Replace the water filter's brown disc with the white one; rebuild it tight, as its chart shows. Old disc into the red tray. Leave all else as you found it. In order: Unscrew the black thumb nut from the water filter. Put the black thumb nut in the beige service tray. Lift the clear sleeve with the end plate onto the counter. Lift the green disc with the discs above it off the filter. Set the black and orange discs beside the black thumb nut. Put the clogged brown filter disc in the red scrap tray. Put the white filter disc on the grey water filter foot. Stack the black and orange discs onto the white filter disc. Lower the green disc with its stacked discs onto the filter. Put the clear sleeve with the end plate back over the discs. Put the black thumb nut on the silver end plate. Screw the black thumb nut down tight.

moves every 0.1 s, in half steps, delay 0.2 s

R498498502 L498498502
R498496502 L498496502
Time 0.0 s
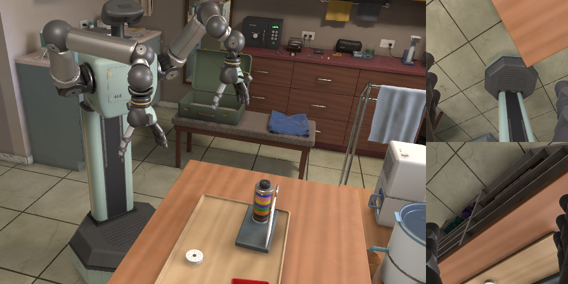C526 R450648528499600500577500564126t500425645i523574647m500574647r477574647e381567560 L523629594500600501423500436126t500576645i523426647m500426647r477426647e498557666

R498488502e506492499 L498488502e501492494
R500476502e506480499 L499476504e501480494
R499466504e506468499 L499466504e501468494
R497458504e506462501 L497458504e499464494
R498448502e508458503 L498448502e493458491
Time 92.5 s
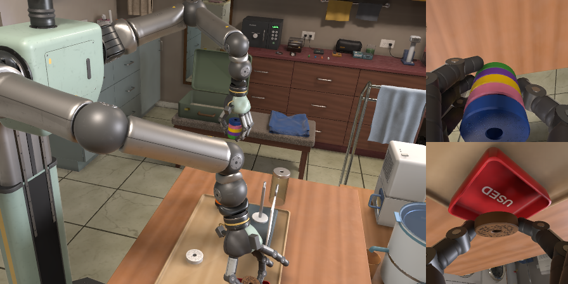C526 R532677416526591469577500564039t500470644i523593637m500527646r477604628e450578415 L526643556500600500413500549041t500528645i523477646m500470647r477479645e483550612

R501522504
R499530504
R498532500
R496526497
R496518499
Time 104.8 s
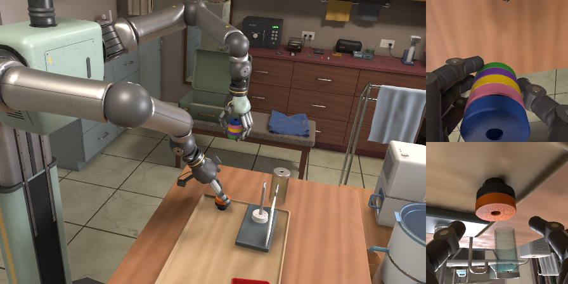C526 R517675510557581515476500597070t500455645i523602629m500543646r477603629e458575438 L526643556500600500413500549041t500528645i523477646m500470647r477479645e484549612

R496542501t500505500
R498530500500498498500t500505500m500495500
R498514500t500505500m500495500
Rt500505500m500495500
Rt500505500m500495500
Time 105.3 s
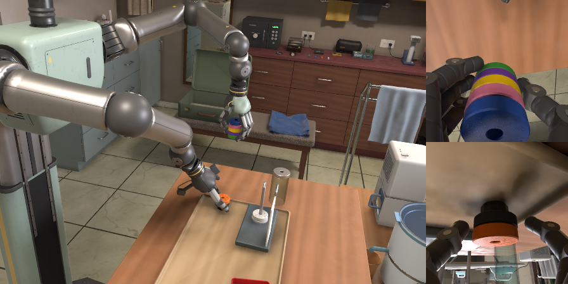C526 R517684511557581515475500597060t500460645i523602629m500538646r477603629e458581439 L526643556500600500413500549041t500528645i523477646m500470647r477479645e484549612

Rt500505500m500495500
Rt500505500m500495500
Rt500505500m500495500
Rt500505500m500495500
R496496497t500505500m500495500
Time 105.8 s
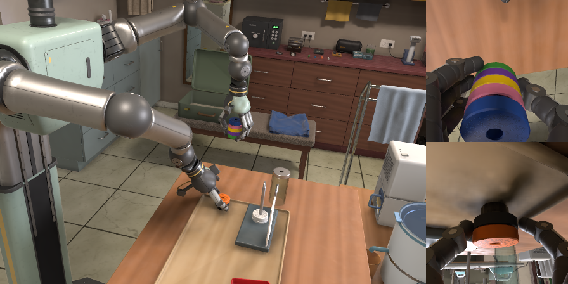C526 R517684511557581515475500597047t500466645i523602629m500531646r477603629e458581439 L526643556500600500413500549041t500528645i523477646m500470647r477479645e484549612

R496486499t500503499m500495499r500499501
R496472499t500509498i500498502m500485496r500495504
R498452500t500515496i500494505m500476492r500494505e503468496
R498434498t500517495i500492506m500474491r500494505e503454496
R501412496500502500500t500519495i500493505m500474491r500494505 Le503502494
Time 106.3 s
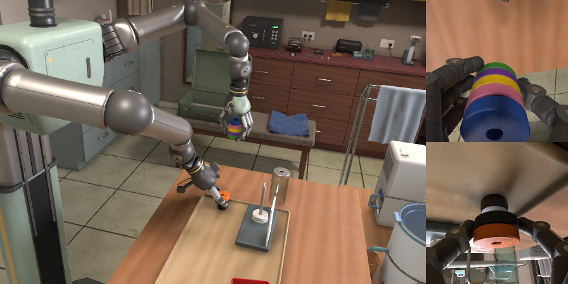C526 R517678511557581515475500597041t500469645i523600631m500527646r477599632e458577438 L526643556500600500413500549041t500528645i523477646m500470647r477479645e484549612

R505402493i500494505r500494505
R523400483500508500500i500493504r500493505
R539414472500512502500t500518495i500493504r500493504
R559424461500516500500i500493504r500493504
R570438455500518500500i500493504r500493504
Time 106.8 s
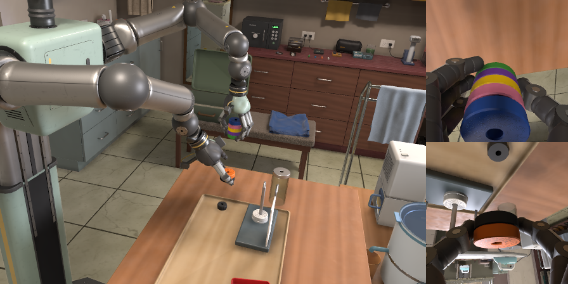C526 R522654507557581512480499598040t500470645i523588640m500527646r477590639e457562435 L526643556500600500413500549041t500528645i523477646m500470647r477479645e484550611

R572448453500520500500i500493504r500493504
R570456456500520498500i500494503r500493504
R557466462498516498500e502490523
R543478470500512500500i500497501r500497501e503494521
R528500478500508500500
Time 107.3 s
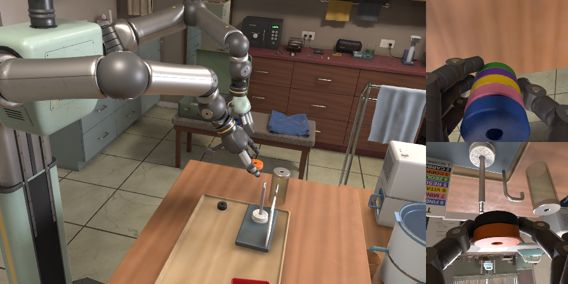C526 R541641495559581502497500600040t500470645i523580644m500527646r477580644e457557437 L526643556500600500413500549041t500528645i523477646m500470647r477479645e484550612

R514522486
R505530493500502498500r500499500
R501526496
R496514499
hold
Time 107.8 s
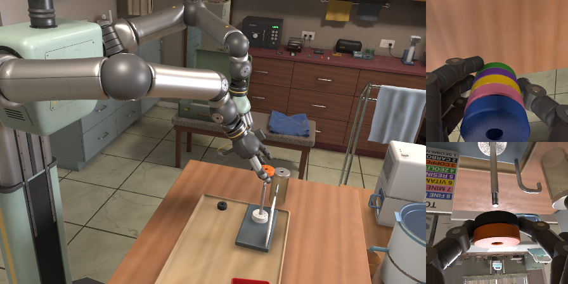C526 R546645492559581500501500600040t500470645i523578645m500527646r477578645e458560439 L526643556500600500413500549041t500528645i523477646m500470647r477479645e484550612

hold
hold
R496506497499500504500
R498516498499500506500
R498520498
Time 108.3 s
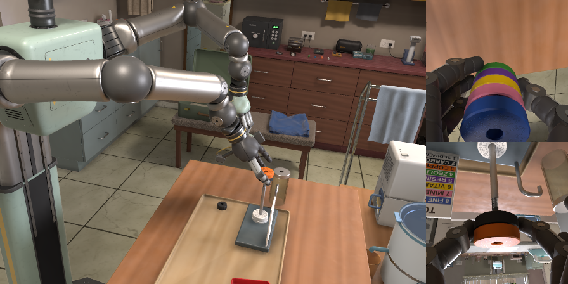C526 R546647492559581500501500600040t500470645i523578645m500527646r477577645e458561439 L526643556500600500413500549041t500528645i523477646m500470647r477479645e484550612

R496524497
R496530497500500500500
R496536499
R496540499
R498542498
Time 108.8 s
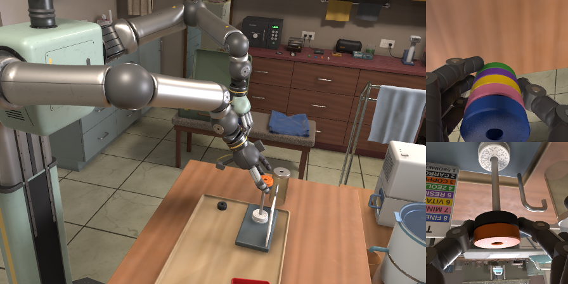C526 R546654492556583499501500600040t500470645i523578645m500527646r477577645e458566441 L526643556500600500413500549041t500528645i523477646m500470647r477479645e484550612

R496546497e502528512
R496546499e504528515
R496544499e502532512
R498544498e500534510
R496542497e500534512
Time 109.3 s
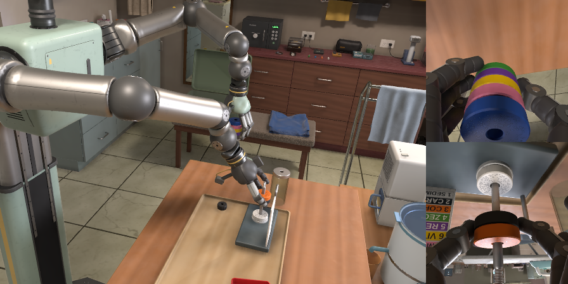C526 R546667492556583499501500600040t500470645i523578645m500527646r477577645e459573443 L526643556500600500413500549041t500528645i523477646m500470647r477479645e484550612

R496538499e500530514
R496530499e500522514
R498518498e500514512
R496510497e501514508
hold
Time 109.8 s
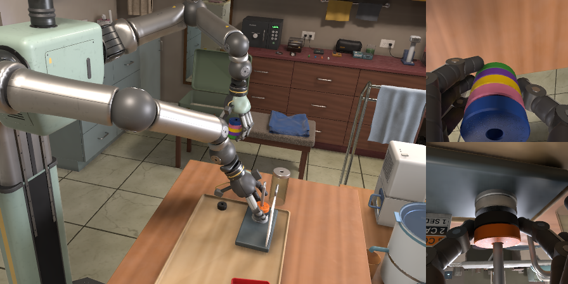C526 R546678492556583499501500600040t500470645i523578645m500527646r477577645e459580445 L526643556500600500413500549041t500528645i523477646m500470647r477479645e484549612

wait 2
R496500499t500513496m500480494
R496502499t500505499m500493499
Rt500499500m500500501
Rm500501500
Rt500499500
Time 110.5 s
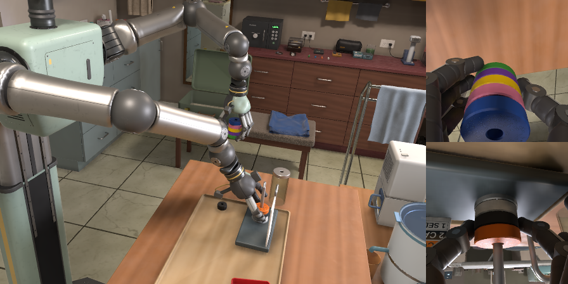C526 R546679492557582499501500600042t500469645i523578645m500528647r477577645e459581445 L526643556500600500413500549041t500528645i523477646m500470647r477479645e484550612

R496500499m500501500
R482492499t500497500i500502499m500503500r500502499
R468482499t500493500i500509495m500507500r500509495
R456472499t500490500i500516491m500510500r500514493
R450462498t500493500i500516490m500507500r500518489 L496496497
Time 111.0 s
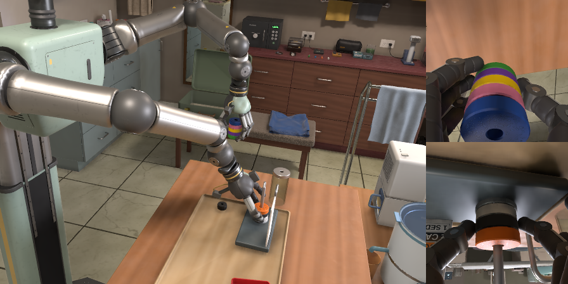C526 R544678492556583499501500600047t500467645i523579644m500531647r477578644e459581444 L527643556500600500413500549041t500528645i523477646m500470647r477479645e484550612

R462446494i500511493r500514491 L500496488
R478432486i500509494r500510492e498452477 L504494472
R477430464i500506495r500507495 L511494455
R467432442i500505496 L518492436
R457442424 L521492418
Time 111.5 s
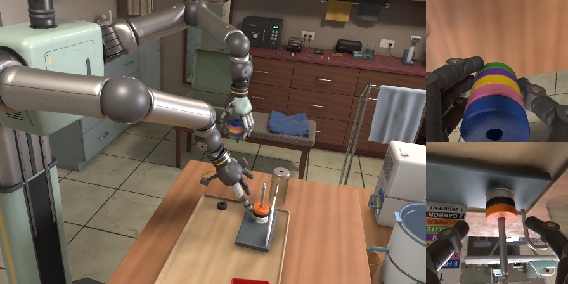C526 R535664490557582499501500600062t500459645i523599632m500539647r477599632e458571435 L528642552500600500413500549041t500528645i523477646m500470647r477479645e485549609

R453446413i500504496 L526488403
R451452415i500503497e456460420 L528490399502500498500
R450452417e451460425 L529490397e528492387
R452452417i500504497e445468424 L528490399
R452452417e439472425 L530488400
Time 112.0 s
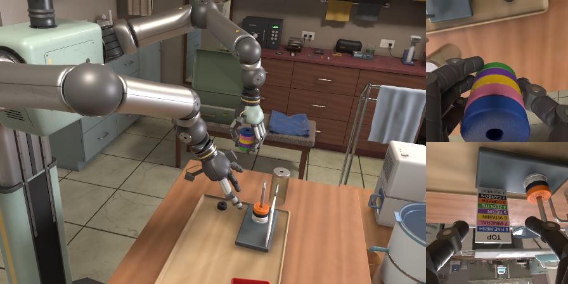C526 R524650469557582499501500600062t500459645i523600631m500539647r477602629e448559414 L535641528500600501413499549041t500528645i523477646m500470647r477479645e494547588

R454452422i500502498e436476431 L528490399500500500500
R457458426e438480442 L525490405
R467466442 L523494417500500498500
R477478464 L519498434
R488488486 L513516458500500498500
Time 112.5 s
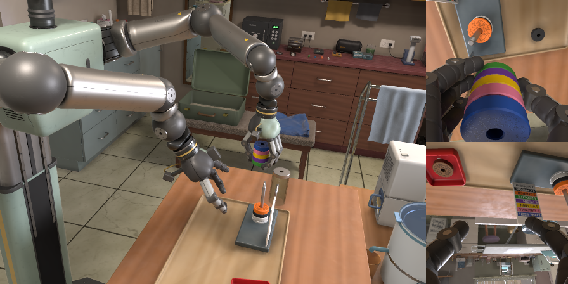C526 R511637446557582500501500600062t500459645i523603629m500539647r477602629e428550392 L545639499500600502413499549041t500528645i523477646m500470647r477479645e496548552

L507530479
L503536494
L500528502
L496514501
L496502501
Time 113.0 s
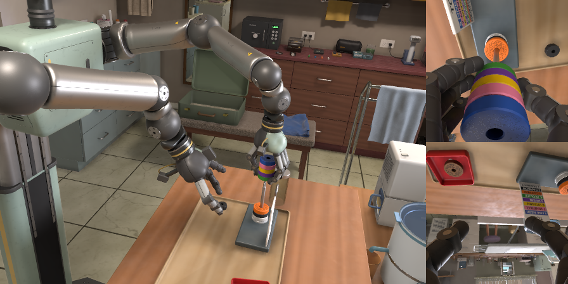C526 R510636444556583499501500600062t500459645i523603629m500539647r477602629e426549390 L547646492501600503413499549041t500528645i523477646m500470647r477479645e496554542

hold
hold
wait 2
L497498506
R499498504 L497498506
hold
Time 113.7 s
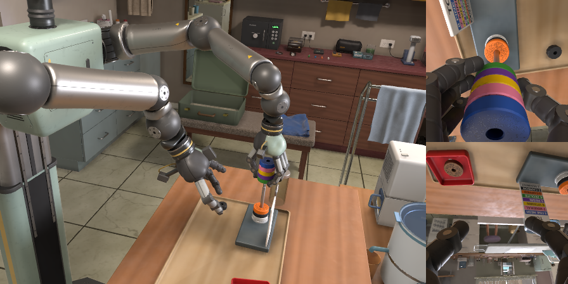C526 R510636444556583499501500600062t500459645i523603629m500539647r477602629e426549390 L547647492501600502413500549041t500528645i523477646m500470647r477479645e496555543

L497498504
hold
hold
L498506502502500500500
L497514504
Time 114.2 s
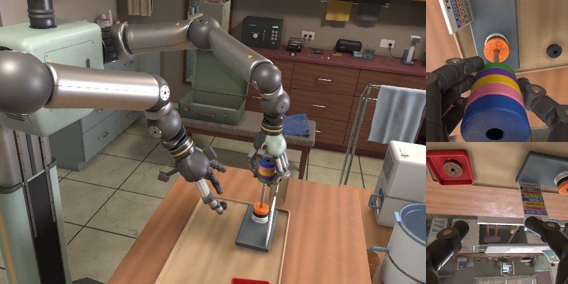C526 R510636445556583499501500600062t500459645i523603629m500539647r477602629e426549390 L547647493501600502413500549041t500528645i523477646m500470647r477479645e496555543

L496520501
L496522501
L496522501
L495522503
L498522502
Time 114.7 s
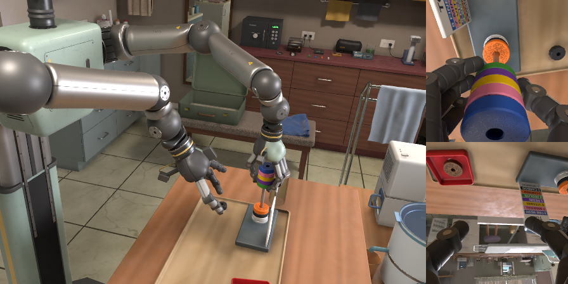C526 R510636445556583499501500600062t500459645i523603629m500539647r477602629e426549390 L547652493501600503413499549041t500528645i523477646m500470647r477479645e496557542

L498522502
L498522502
L495522503
L495522503
L498524502
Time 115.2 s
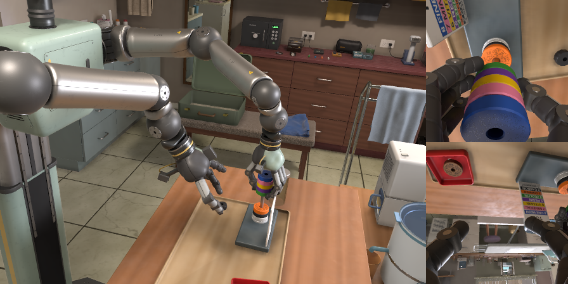C526 R510636445557583499501500600062t500459645i523603629m500539647r477602629e426549390 L547659493501600503413499549041t500528645i523477646m500470647r477479645e497562541

L498528502
L498528502
L497528504
L495526503e496514485
L496520501e494512485
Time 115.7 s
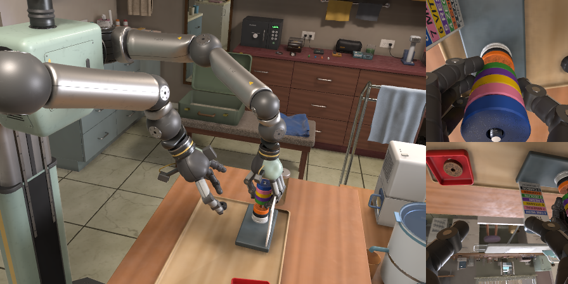C526 R510636445557583499501500600062t500459645i523603629m500539647r477602629e426549390 L547667493501600503413499549041t500528645i523477646m500470647r477479645e497568540

L498516502
hold
L498498502
hold
hold
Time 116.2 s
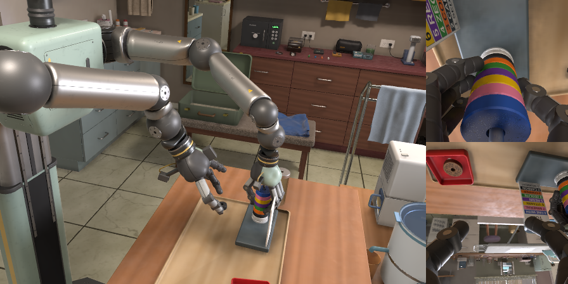C526 R510636445557582499501500600062t500459645i523603629m500539647r477602629e427549390 L547671493501600503413499549041t500529645i523477646m500470647r477479645e497569539

L497500504t500493499i500501500m500509498
Lt500498500m500503500
Lt500501500i500499500m500499500
Lr500499500
L496502501t500501500i500499500m500499500r500498500
L496498501i500498500m500499500
L498484502t500503500i500497500m500497500r500496500
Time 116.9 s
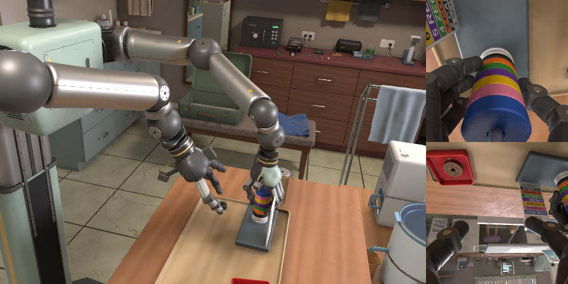C526 R510636445557582499501500600062t500459645i523603629m500539647r477602629e427549390 L547672493501600503413499549044t500530645i523476646m500468647r477478645e497570539

L497468504t500507500i500491501m500494500r500490501
L495444503t500510500i500488501m500491500r500487501
L497426504t500511500i500486501m500490500r500485501
L506418515500498500500t500512500i500486500m500489500r500486501
L511426530500496500500i500490500r500489501
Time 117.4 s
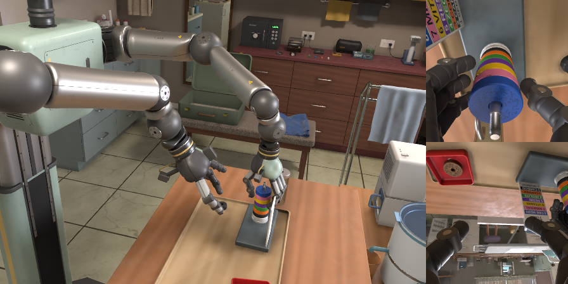C526 R510636445557583499501500600062t500459645i523603629m500539647r477602629e427549390 L547661493501600503413499549061t500539645i523464647m500460647r477465646e497563541

L524450552498492502500m500496500r500494500
L537476571498490502500m500500499e503490529
L545492584498488502500
L547496587498488500500m500501500r500499500
L543498584498488500500
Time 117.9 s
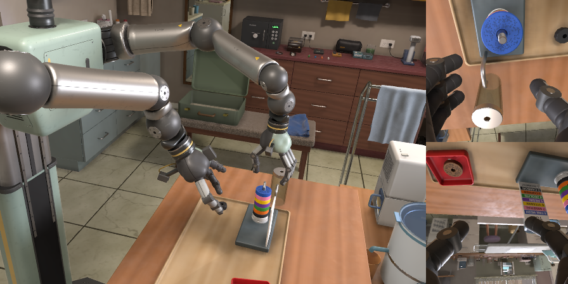C526 R510636445556583499501500600062t500459645i523603629m500539647r477602629e426549390 L556649508500600502409499542075t500547645i523455647m500454646r477455647e498557551

L540500577498488500500
L531514562498490500500
L519528544
L509532522500498500500
L501530506
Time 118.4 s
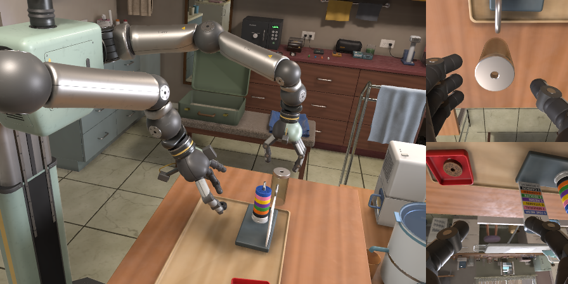C526 R510636445557582499501500600062t500459645i523603629m500539647r477602629e426549390 L566653526500600500406500534075t500547645i523455647m500454647r477454647e500561557

L496518501
hold
hold
hold
hold
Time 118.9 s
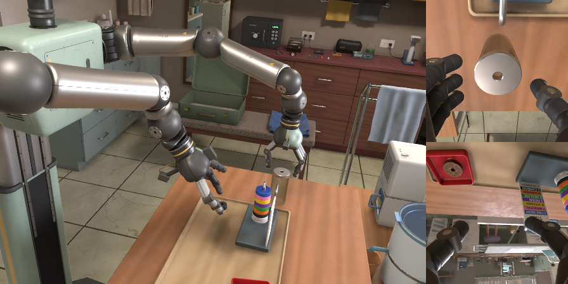C526 R510636445556583499501500600062t500459645i523603629m500539647r477602629e426549390 L567657527500600500406500533075t500547645i523455647m500454647r477454647e500564556

hold
L494498499
L492498499
L492498499
hold
hold
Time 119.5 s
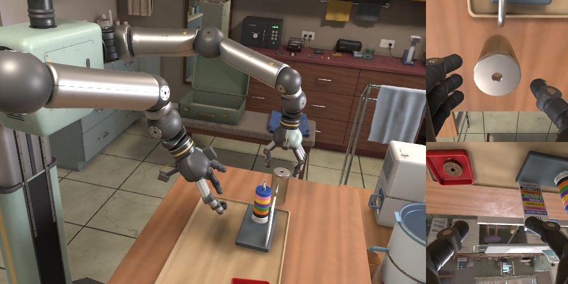C526 R510636445556583499501500600062t500459645i523603629m500539647r477602629e426549390 L567657526500600500406500533075t500547645i523455647m500454647r477454647e500564556

L496518501t500499500i500501500m500501500r500501500
L496536501t500496500i500505500m500505500r500505500
L495536503t500492500i500508500m500508500r500508500
L496524501t500489500i500511500m500511500r500511500
L496512501t500489500i500511500m500511500r500511500
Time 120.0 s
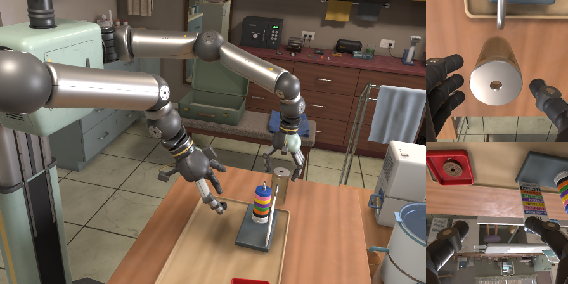C526 R510636445556583499501500600062t500459645i523603629m500539647r477602629e426549390 L567663526499600500406500533068t500544645i523459647m500458647r477458647e500568555

Lt500489500i500512500m500512500r500512500
L494498501t500497500i500505500m500505500r500505500
Lt500502500i500505500m500500499r500505500
Lt500496499i500501499m500503499r500501499
Lt500490498i500503499m500505499r500503499
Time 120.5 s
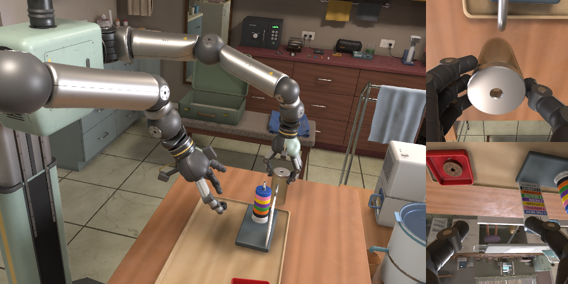C526 R510636445557582499501500600062t500459645i523603629m500539647r477602629e426549390 L567665526500600500406500533053t500536646i523471647m500466647r477470647e500569555

Lt500486497i500504499m500507499r500504499
Li500505499m500508499
Li500506499m500509499
L496496501m500510499
L496486501
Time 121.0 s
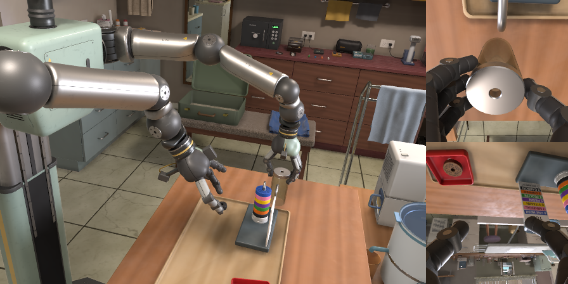C526 R510636445556583499501500600062t500459645i523603629m500539647r477602629e426549390 L567665526500600500406500533051t500534645i523471647m500465647r477474646e500569555

L496470501
L494448501
L494428501
L493412503
L494400501
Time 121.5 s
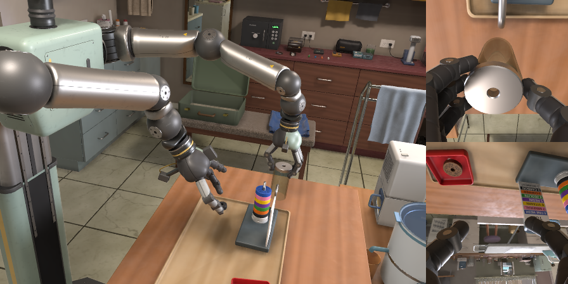C526 R510636445556583499501500600062t500459645i523603629m500539647r477602629e426549390 L567655526500600500406500534051t500534645i523471647m500465647r477474646e500563557

L492398497e487448478
L487400490500498500500e486450471
L478410472500494500500e483448469
L467422452500492500500e479450464
L456440436502490500500e478458460
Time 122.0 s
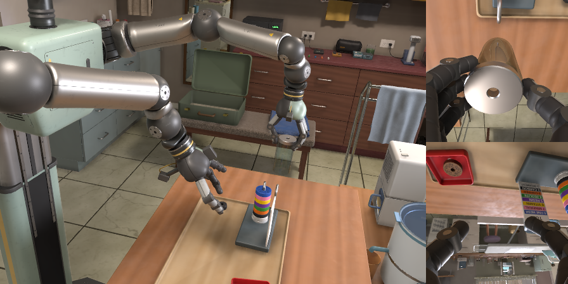C526 R510636445556583499501500600062t500459645i523603629m500539647r477602629e426549390 L566631524500600499405500532051t500534645i523471647m500465647r477474646e497551556

L450458423500490500500e482470459
L447470417500488500500e485482455
L450476421500488500500e481480452
L456482432500490502500e481486454
L461488441500490502500
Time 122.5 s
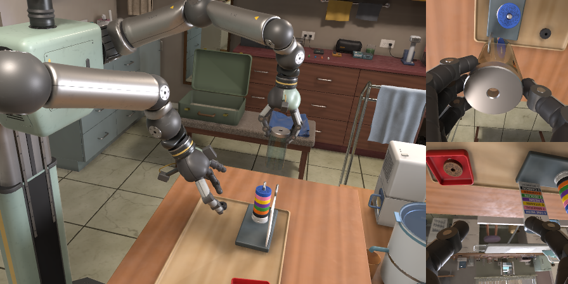C526 R510636445557583499501500600062t500459645i523603629m500539647r477602629e426549390 L554618505500600500403500523051t500534645i523471647m500465647r477474646e492539548

L472506459
L481526479498496500500
L491534492
L497528504
L497516504
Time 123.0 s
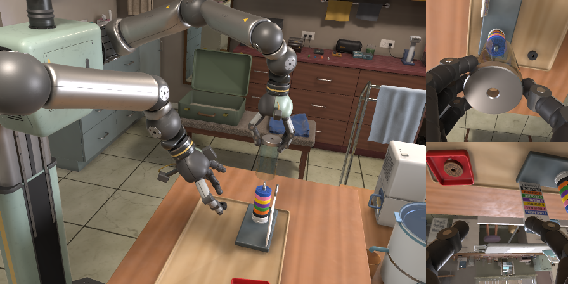C526 R510636444557582499501500600062t500459645i523603629m500539647r477602629e426549390 L547620492500600500401500516051t500534645i523471647m500465647r477474646e490538542

hold
hold
hold
hold
hold
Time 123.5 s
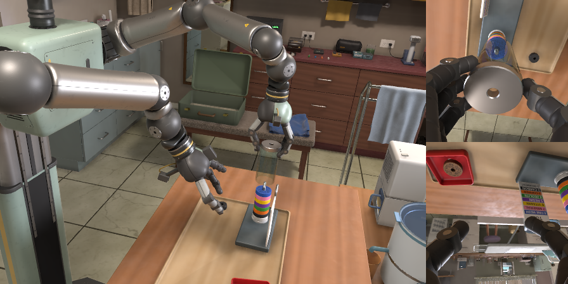C526 R510636445557582499501500600062t500459645i523603629m500539647r477602629e426549390 L547623492500600500401500516051t500534645i523471647m500465647r477474646e491540543

L497498504
L497498506
hold
L497498504
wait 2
L494510501501500496500
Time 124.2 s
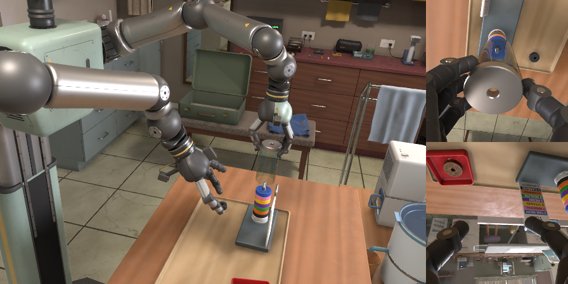C526 R510636445557583499501500600062t500459645i523603629m500539647r477602629e426549390 L548623493500600499401500516051t500534645i523471647m500465647r477474646e491540543

L492524501501500494500
L493530503501500496500
L495526503501500496500t500489498m500510498r500502499
L495524503
L496524501
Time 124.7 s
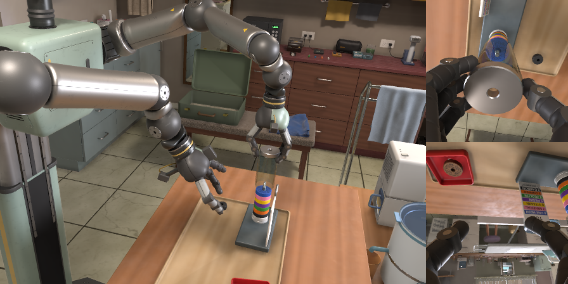C526 R510636445557583499501500600062t500459645i523603629m500539647r477602629e426549390 L547629493503600500401503516051t500534645i523471647m500465647r477474646e493542545

L496530501
L498534502
L498538502
L497542504e505522493
L495544503
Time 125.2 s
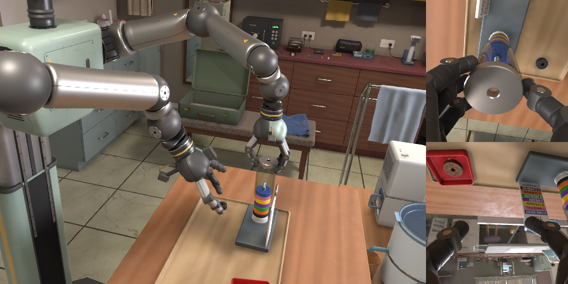C526 R510636445557583499501500600062t500459645i523603629m500539647r477602629e426549390 L547637493503600500401503516051t500534645i523471647m500465647r477475645e495546547

L496540501
L498536502e509540495
L497532504
L495528503
L498522502
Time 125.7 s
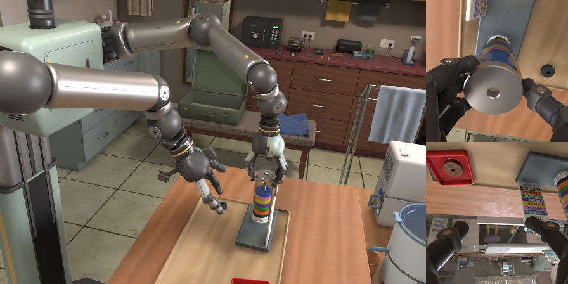C526 R510636445556583499501500600062t500459645i523603629m500539647r477602629e426549390 L547650493503600500401503516051t500534645i523471647m500465647r477475645e497555547

L496522501
L496522499
L498520500
L498518502
L497510504
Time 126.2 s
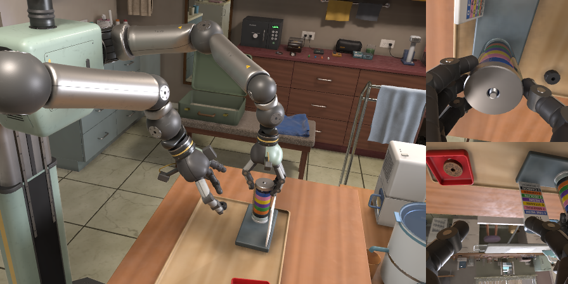C526 R510636445557582499501500600062t500459645i523603629m500539647r477602629e426549390 L547657493503600500401503516051t500534645i523471647m500465647r477475645e498559546

hold
hold
L496498501
L496500501t500492499i500505499m500508499
Lt500497500i500502500m500503500r500501500
L498502502t500501500i500499500m500499500r500499500
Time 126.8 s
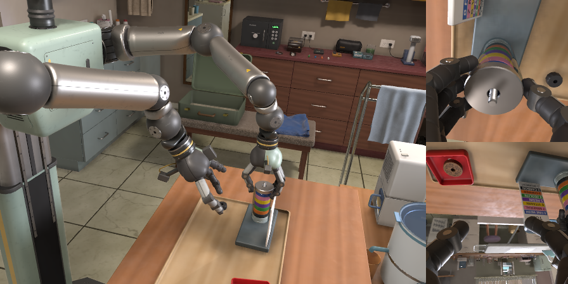C526 R510636445557582499501500600062t500459645i523603629m500539647r477602629e426549390 L547658493504600500401503516051t500534645i523471647m500465647r477475645e498560546

hold
Lt500501500i500499500m500499500r500499500
Lt500501500i500499500m500499500r500499500
L496498501t500503500i500497500m500497500r500496500
L495482503t500505500i500492500m500495500r500491501
L497462504t500504500i500491500r500488501
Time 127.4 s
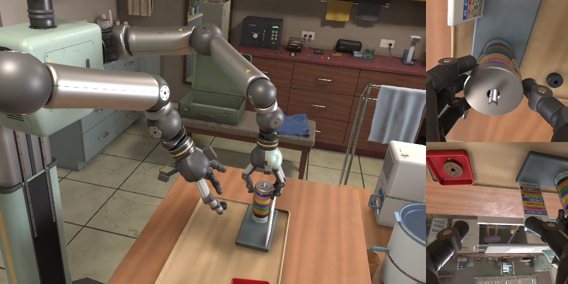C526 R510636445556583499501500600062t500459645i523603629m500539647r477602629e426549390 L547659493504600500401504516055t500536645i523469647m500463647r477473646e498560546

L498436502t500502500i500495500m500498500r500492501
L493418503m500501500r500496500
L480424513500502502500m500502500
L464444525500504502500m500503500
L445480540500506502500
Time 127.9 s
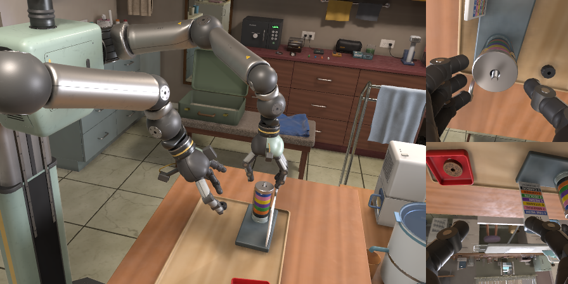C526 R510636445557583499501500600062t500459645i523603629m500539647r477602629e426549390 L546644493504600500401504517063t500539645i523462647m500459647r477462647e497551550

L427512549502506502500
L420530554501508504500e504506574
L420540554499508504500e503512569
L430558545500506502500e504526553
L443578538502506502500e507540533
